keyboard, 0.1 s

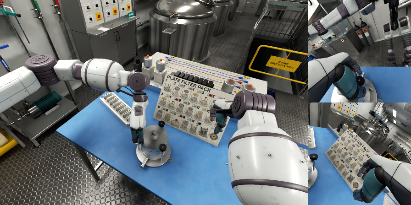R 284 522 430, 1 100 -1, 14 0 99, 47, tips 22 24 153, 30 91 154, 6 92 155. L -65 615 437, -1 100 1, -10 -1 99, 45, tips 22 -25 153, 30 -90 154, 5 -90 155. Base. Camera 773, 2 68 73, 100 -2 0

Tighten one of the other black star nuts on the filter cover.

L> d1 r1 x5 thumb 0 -5 0 index 0 3 0 middle 0 4 0
